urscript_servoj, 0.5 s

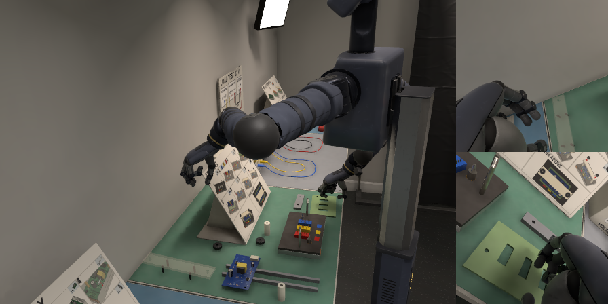R joints -36 56 -46 123 -39 -42 76, 173 -213 36, 0 0 -100, 96 29 0, 22, tips 16 21 107, 16 73 108, 6 44 74, -10 40 66, -22 39 60. L joints 78 86 -93 138 41 -78 89, 409 358 313, 0 0 -100, -88 -48 0, 26, tips 15 -26 124, 23 -68 125, 6 -68 125, -10 -40 66, -21 -39 60. Torso joints 928. Base. Camera -250 1221 822, 50 -78 -36, -85 -53 -5
servoj([-0.6238, 0.9833, -0.7954, 2.1526, -0.6792, -0.7346, 1.3337]) # right
rq_move(196) # right
set_thumb([0.016, 0.021, 0.107]) # right
set_index([0.016, 0.073, 0.108]) # right
set_middle([0.006, 0.044, 0.074]) # right
set_ring([-0.010, 0.040, 0.066]) # right
set_little([-0.022, 0.039, 0.060]) # right
servoj([1.3653, 1.5068, -1.6155, 2.4141, 0.7158, -1.3576, 1.5460]) # left
rq_move(185) # left
set_thumb([0.015, -0.026, 0.124]) # left
set_index([0.023, -0.068, 0.125]) # left
set_middle([0.006, -0.068, 0.125]) # left
set_ring([-0.010, -0.040, 0.066]) # left
set_little([-0.021, -0.039, 0.060]) # left
set_torso([0.928])
set_base([0.000, 0.000, 0.0000])

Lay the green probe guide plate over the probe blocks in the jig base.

servoj([-0.6069, 0.9389, -0.7965, 2.0763, -0.7000, -0.6907, 1.3427]) # right
set_middle([0.006, 0.043, 0.074]) # right
servoj([1.3640, 1.5069, -1.6157, 2.4144, 0.7160, -1.3575, 1.5441]) # left
rq_move(184) # left
set_base([0.000, 0.000, 0.0002])
